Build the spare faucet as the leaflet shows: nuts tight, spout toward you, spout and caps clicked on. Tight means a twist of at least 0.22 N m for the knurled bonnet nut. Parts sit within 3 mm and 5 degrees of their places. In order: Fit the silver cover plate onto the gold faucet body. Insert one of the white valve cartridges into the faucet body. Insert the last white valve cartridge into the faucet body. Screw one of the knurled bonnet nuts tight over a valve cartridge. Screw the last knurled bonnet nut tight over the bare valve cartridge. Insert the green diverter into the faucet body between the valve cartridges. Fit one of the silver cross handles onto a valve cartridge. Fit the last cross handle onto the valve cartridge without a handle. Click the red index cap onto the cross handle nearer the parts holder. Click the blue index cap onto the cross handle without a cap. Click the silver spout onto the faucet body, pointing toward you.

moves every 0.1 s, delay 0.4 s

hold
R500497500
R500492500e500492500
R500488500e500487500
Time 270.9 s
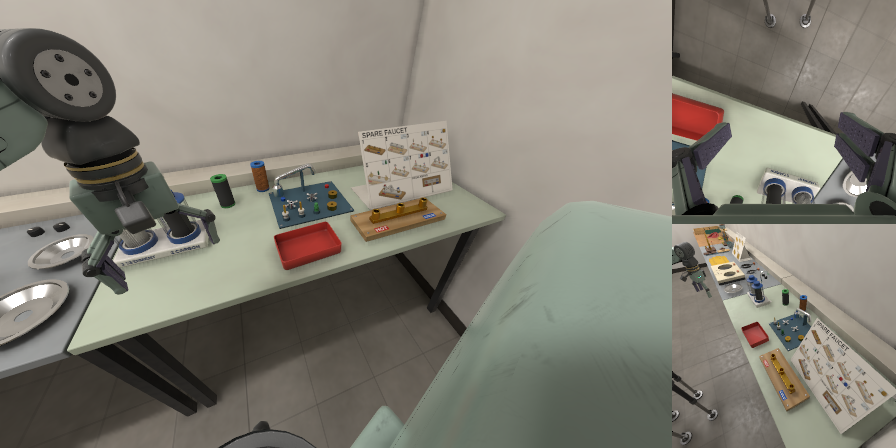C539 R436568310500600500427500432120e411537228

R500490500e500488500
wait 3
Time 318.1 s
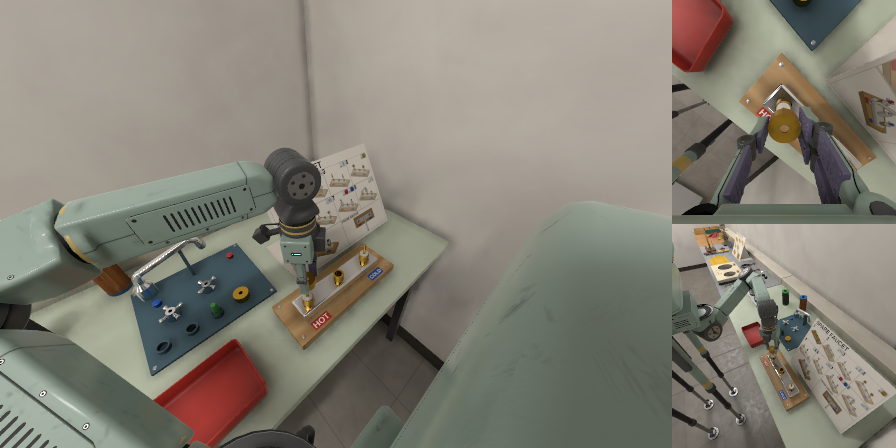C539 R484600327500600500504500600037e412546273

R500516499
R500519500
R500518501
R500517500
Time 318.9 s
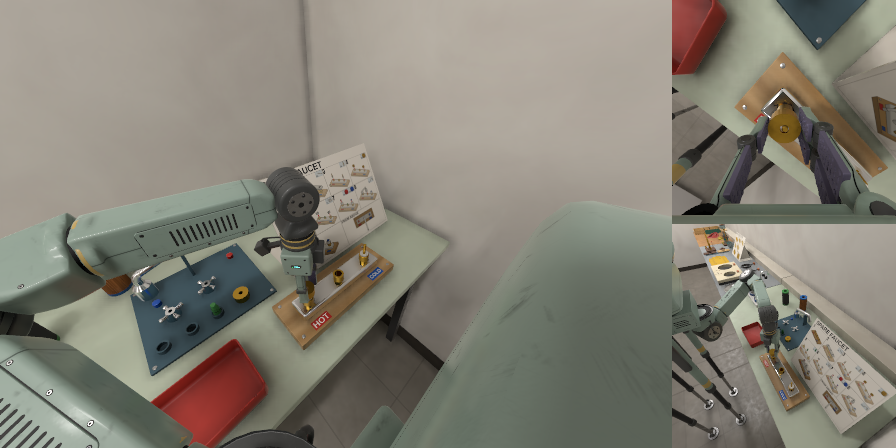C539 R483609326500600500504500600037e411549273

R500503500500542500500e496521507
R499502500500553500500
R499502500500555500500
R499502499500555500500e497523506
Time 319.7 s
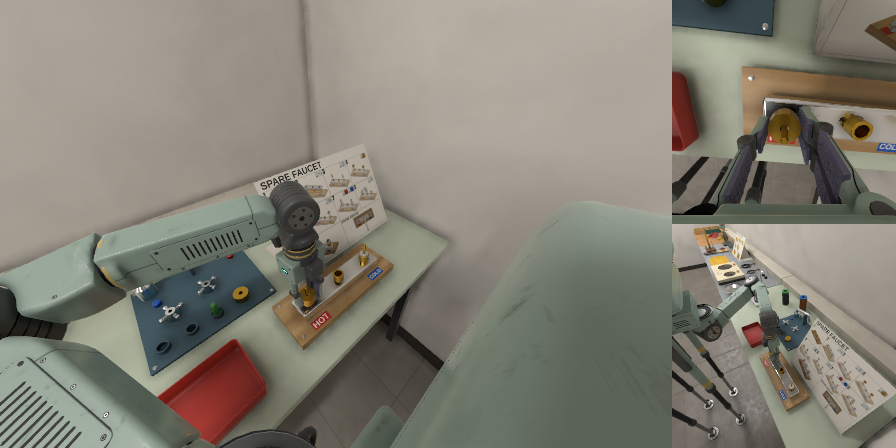C539 R483614327500600500573500569037e408559276

R499502499500555500500
R499502499500556500500e500503500
R499502499499555501500e499497499
R499502499499556501500
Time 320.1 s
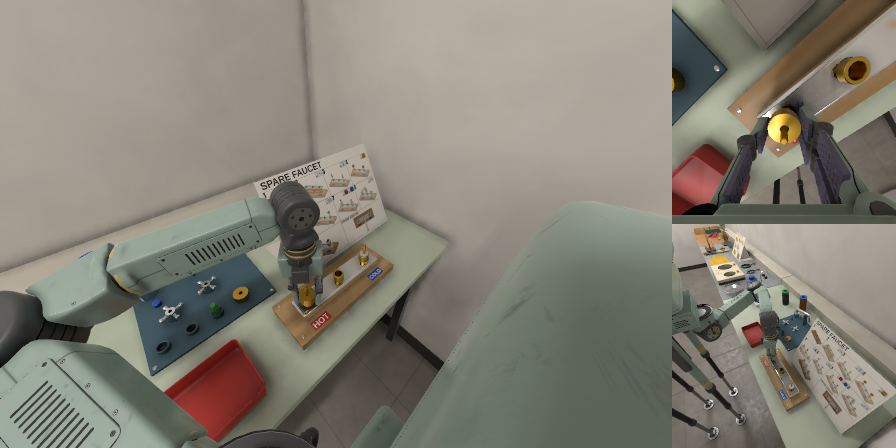C539 R483615327500600500600500498037e408567279

R499502499500555501500e500498499
R499502499500555501500e500497499
R499502499500555501500
R498502499500556501500e500501500
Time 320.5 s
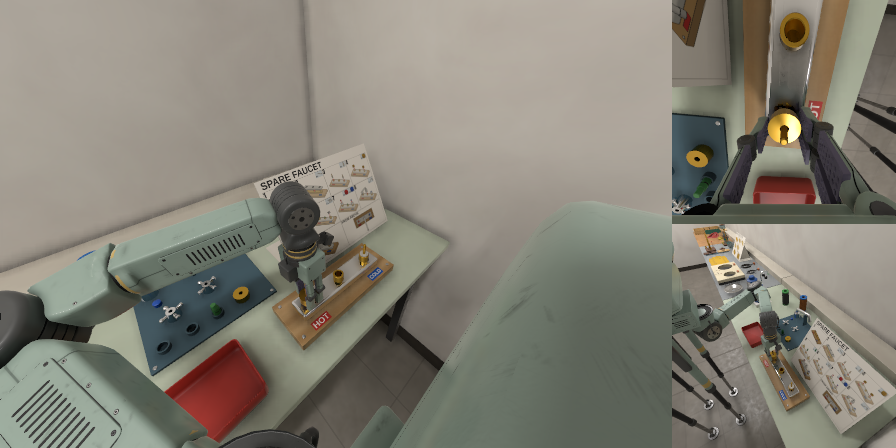C539 R484615327500600500569500428037e408567279

R498501499500555500500e500497498
R498501500500555501500
R498501500500555501500e500497499
R498501500500555500500e500497498
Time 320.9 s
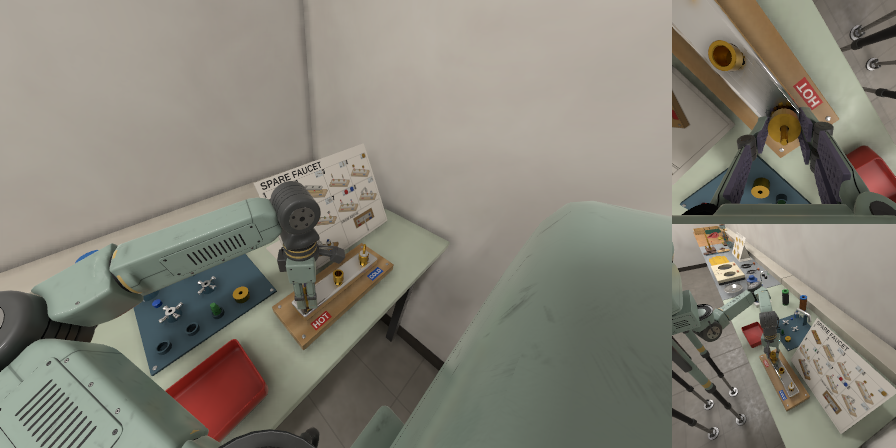C539 R484615327500600500497500400037e408568279

R498501500500554500500
R498501500500556500500e499499498
R499501500500556500500
R499501500501555500500e499503499
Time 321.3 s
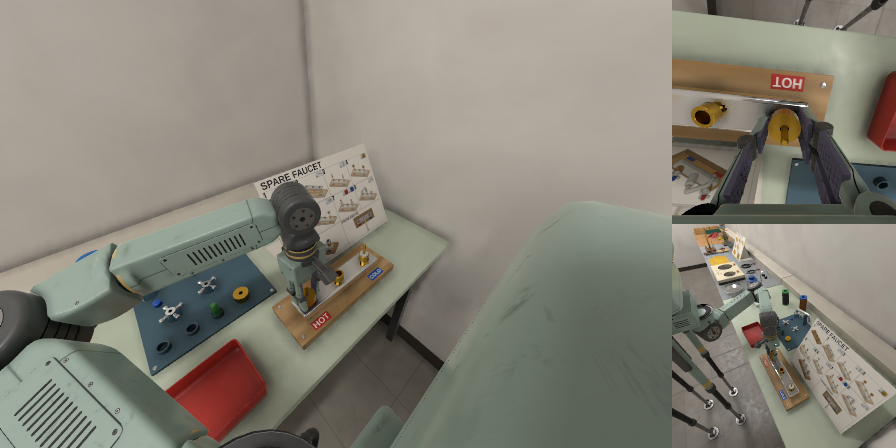C539 R484615326500600500428500430037e408567279

R499501500500555500500e499497498
R499501500500554500500
R499501500500552500500
R499501500500533500500
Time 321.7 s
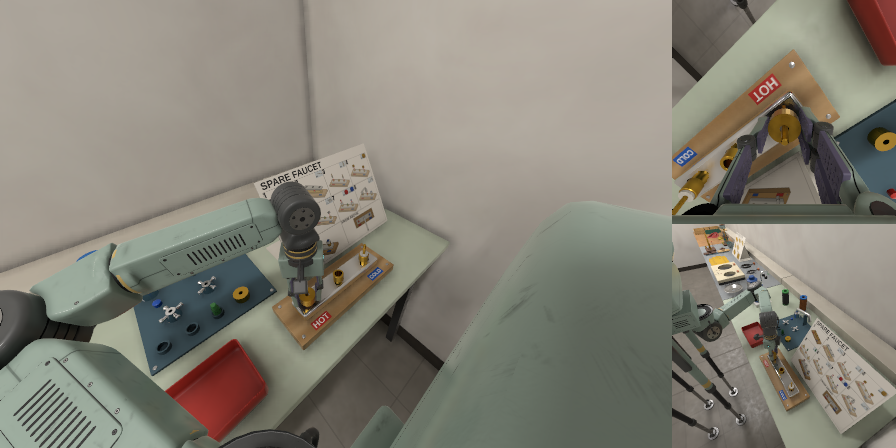C539 R484615326500600500400500502037e408567279

R499501500500514500500
hold
hold
R499501500500500500513
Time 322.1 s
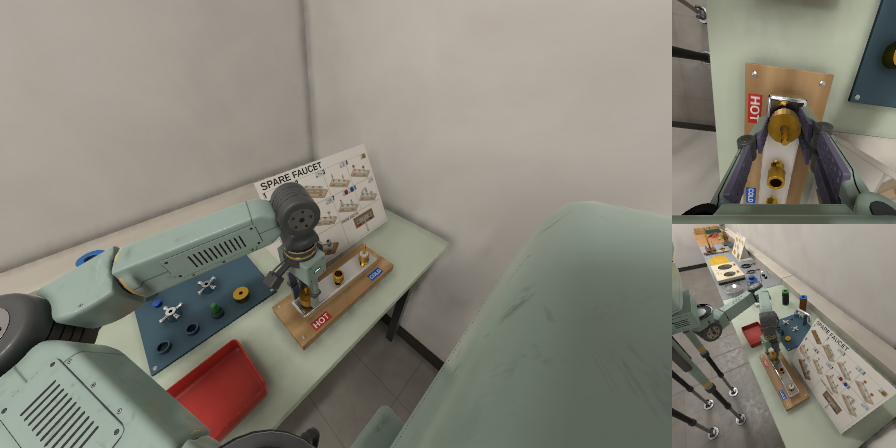C539 R484615326500600500427500569037e408570279

hold
hold
hold
R501500500500496500500
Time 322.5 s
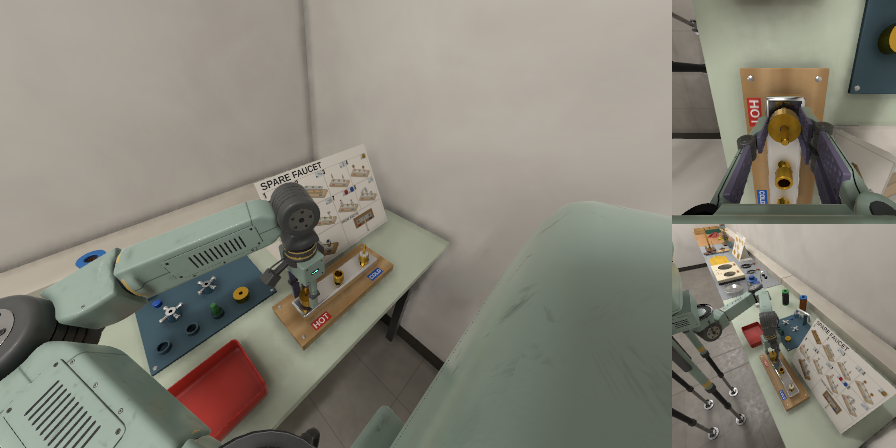C539 R484615326500600500431500573037e408571280

R501500500500477500500
R500500500500457500500
R499499500500446500500e501478493
R500500501500443500500
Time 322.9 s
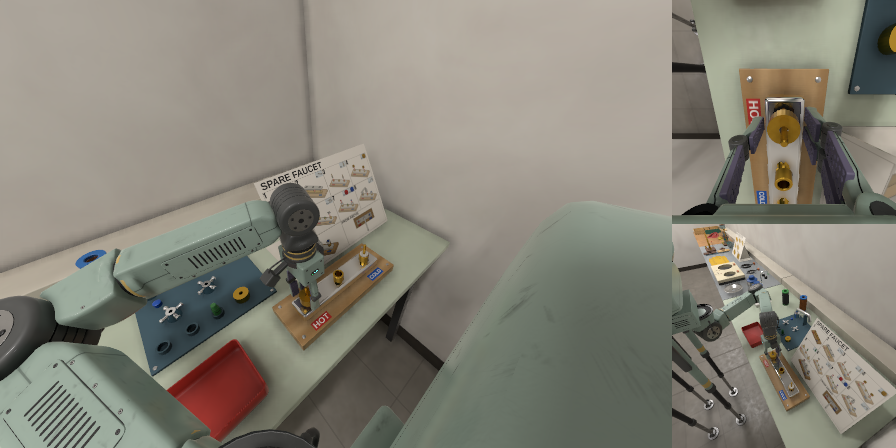C539 R483615326500600500431500572050e408571280

R500500501500444500500
R500500500500445500500
R500500500500444500500
R500500500500444500500
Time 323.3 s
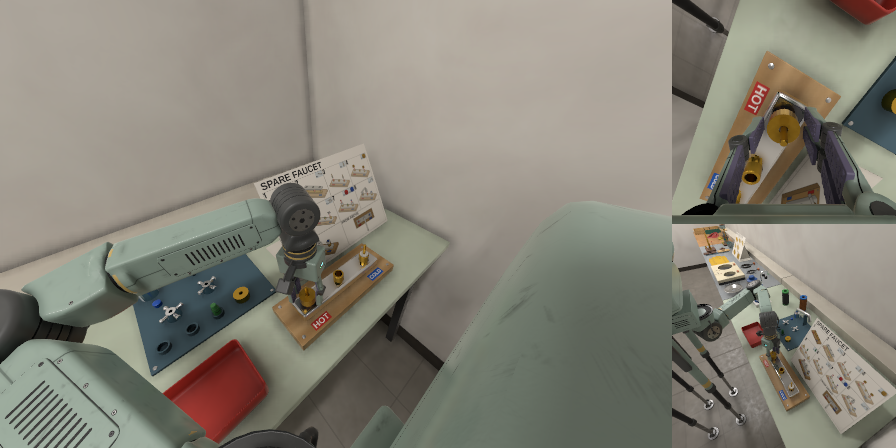C539 R484615326500600500402500520050e408566278

R500500500500444500500
R499500500501443500500e502491496
R500500500501445500500e501495497
R500500500500444500500e500499499
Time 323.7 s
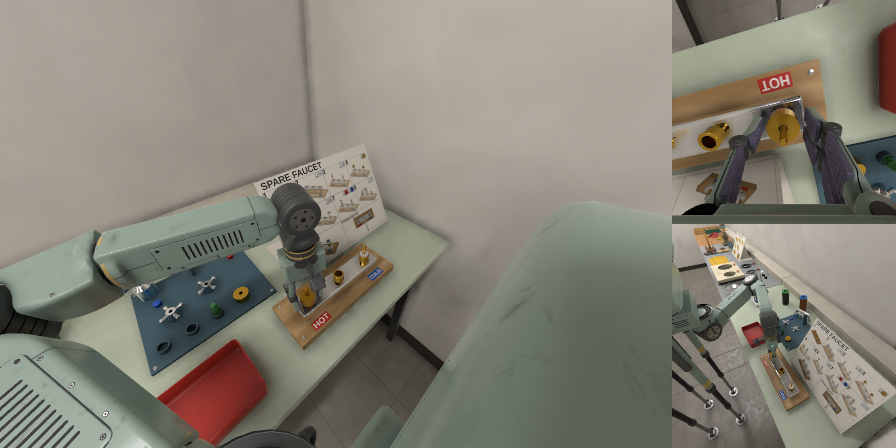C539 R484615326500600500417500444050e409557276

R500499500500444500500e500498499
R500500500500443500500e498503500
R500500500500445500500e499502500
R500500500500444500500e500498499
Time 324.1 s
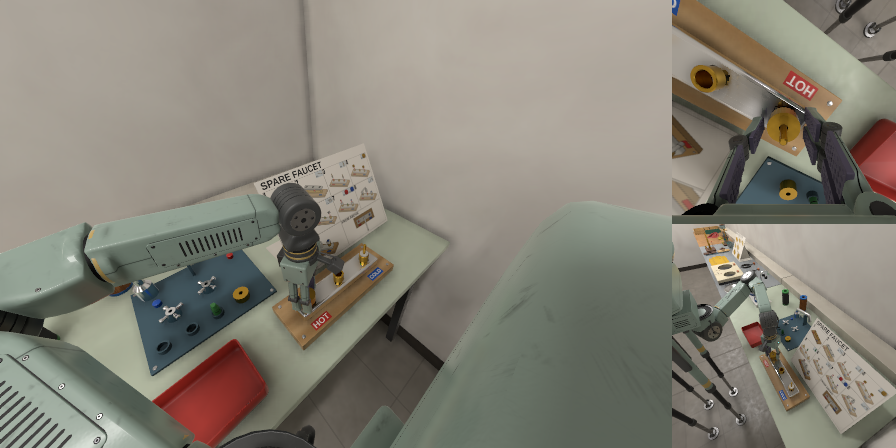C539 R484615326500600500483500401050e410551274

R500500500500444500500e499500499
R500500500500445500500e499500499
R500500500500444500500e499504501
R500500500500444500500
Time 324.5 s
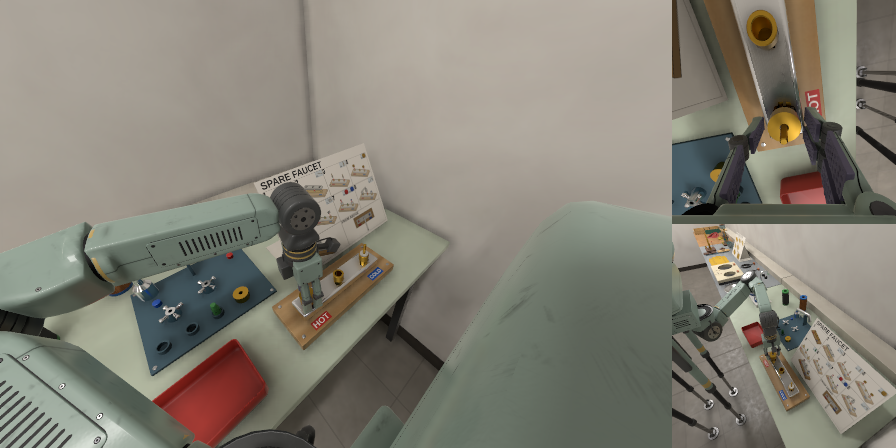C539 R484615326500600500560500420050e410551274

R500500500500444500500e499501500
R500500500500444500500e500500500
R500500500500443500500e499506502
R500500499500445501500e499499499
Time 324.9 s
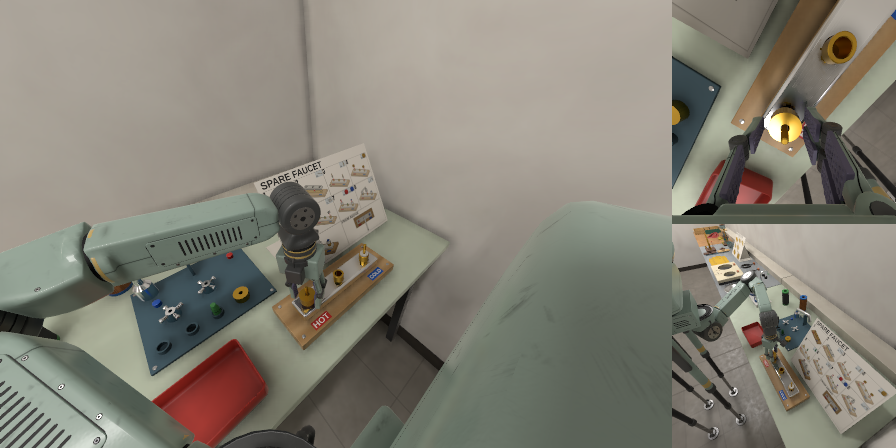C539 R483615326500600500599500488050e410551274

R500500500500445500500e500500500
R500500500500448500500e500500500
R500500500500467500500
R500500500500487500500
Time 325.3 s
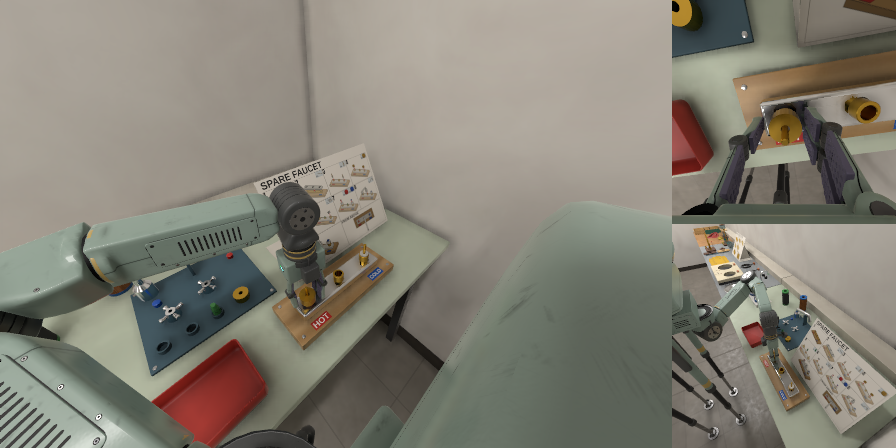C539 R483615326500600500577500564050e410551274

hold
hold
R500500500500501500478
hold
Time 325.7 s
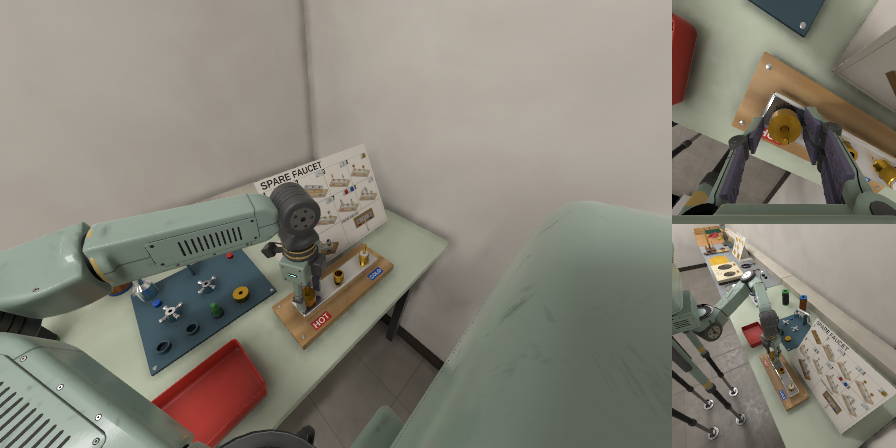C539 R484615326500600500528500596050e410551273

R500500500500500500500
hold
hold
hold
hold
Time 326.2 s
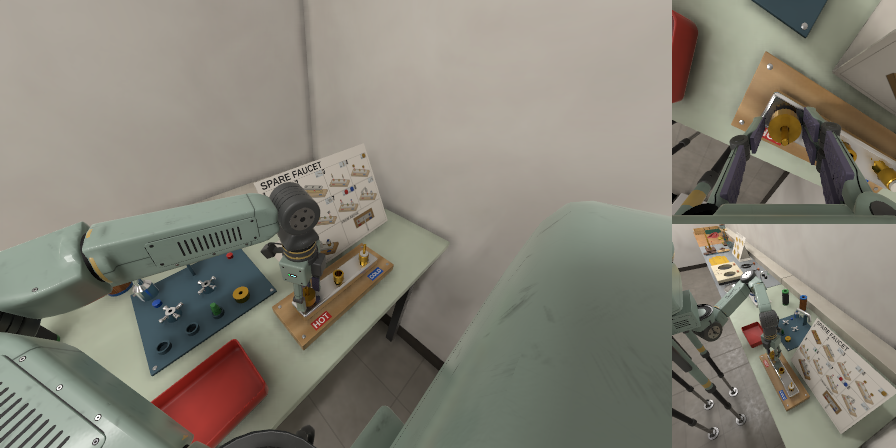C539 R483615326500600500528500596045e410551273

hold
R500500499500504500500
R500500499500523500500
R500500500500543500500
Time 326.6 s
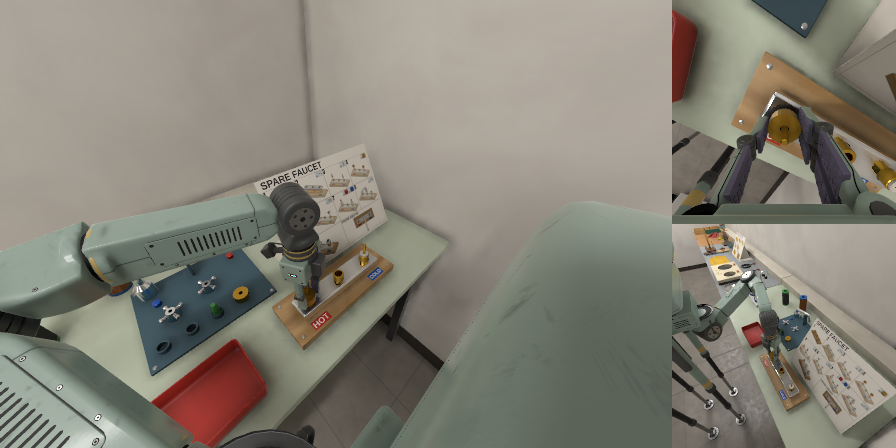C539 R483615326500600500528500596037e410551273

R500500499500553500500e496524508
R500500499500556500500
R500500499500557500500
R500500499500557500500
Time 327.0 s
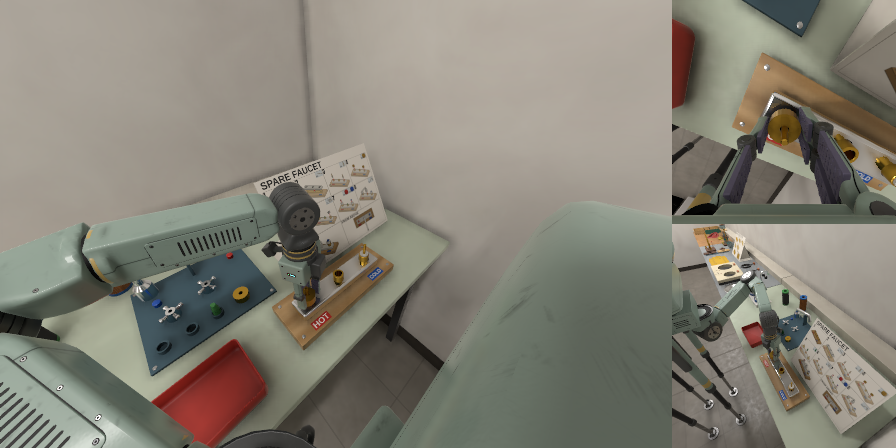C539 R483615326500600500540500592037e410552274

R500500499500557500500
R499500499500558500500
R499500498500557500500e500506501
R499500498500556501500
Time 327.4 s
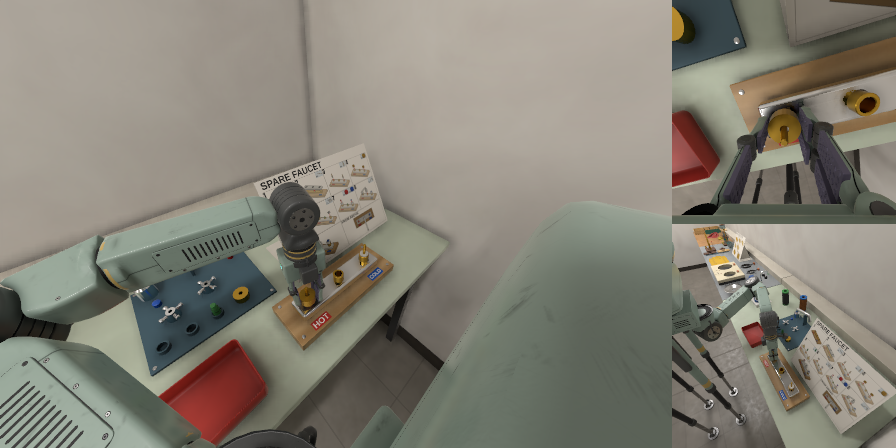C539 R483615327500600500592500538037e408561277

R499500498500556501500e500504501
R499500499499557501500e500497500
R498500499499557501500
R498500499500557501500e500497499
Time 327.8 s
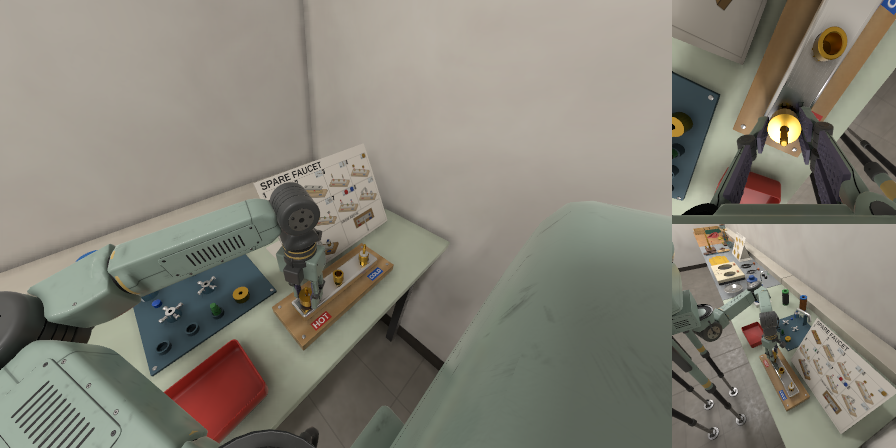C539 R484615327500600501591500459037e408567278

R498500499500555501500e500494498
R498500499500556501500
R498500499500557501500e500497499
R498500500500557501500e499498499
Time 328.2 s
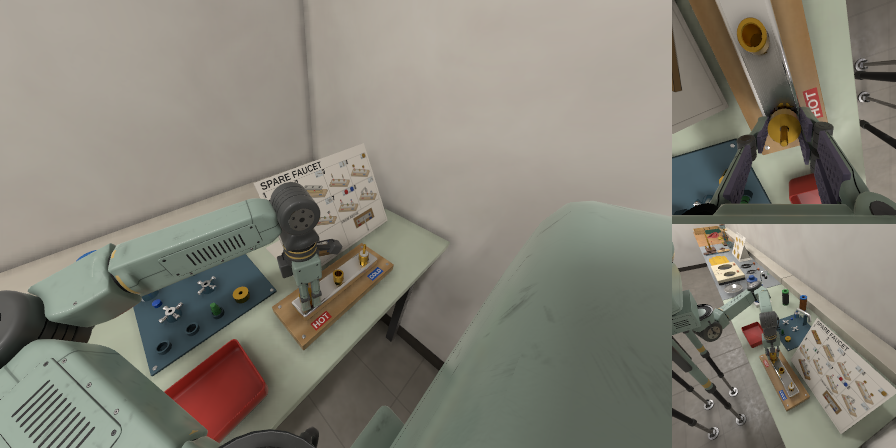C539 R484615327501600500533500406037e408568279

R498500500500557501500
R498500500500555501500e500499500
R498500500501556500500e500498498
R498500500501556500500e500502499
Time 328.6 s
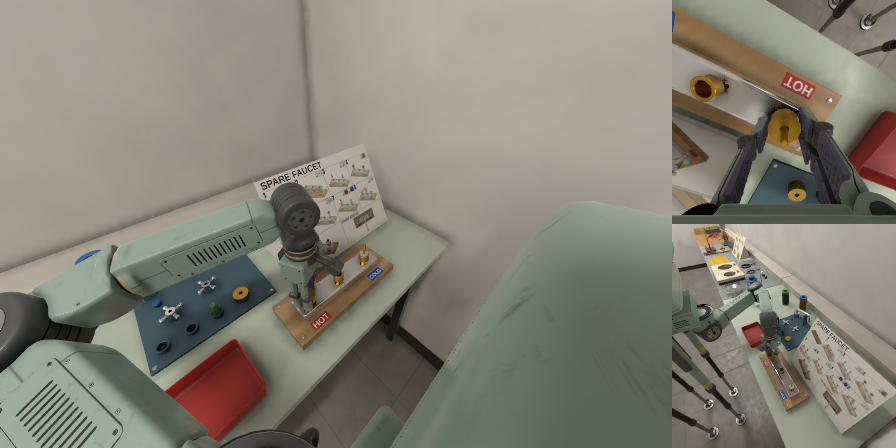C539 R484615326501600500456500410037e408568279

R498500500500557500500e500496498
R498500501500557500500
R499500501500555500500
R499500501500552500500
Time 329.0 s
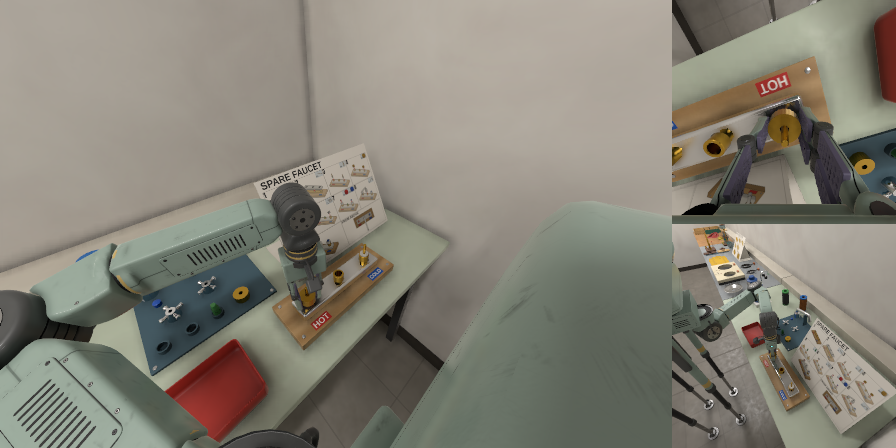C539 R484615326500600500405500470037e408568279

R499499501500534500500
hold
hold
R499499500500500500500
